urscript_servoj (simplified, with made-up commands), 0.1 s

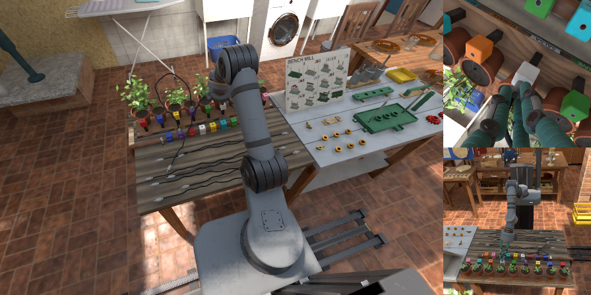R joints 13 -14 44 96 -69 18 -11, 773 -91 126, 54 -22 -81, -75 31 -58, 15. Torso joints 765. Base. Head -17 54. Camera 10 147 790, 56 -17 -81, -29 -96 0
servoj([0.2230, -0.2486, 0.7727, 1.6776, -1.2118, 0.3079, -0.1852])
rq_move(225)
set_torso([0.765])
set_base([0.000, 0.000, 0.0000])
set_head([-0.2957, 0.9417])

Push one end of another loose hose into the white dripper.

servoj([0.2192, -0.2439, 0.7615, 1.6826, -1.1844, 0.3113, -0.2155])
rq_move(202)
set_base([0.000, 0.000, -0.0004])
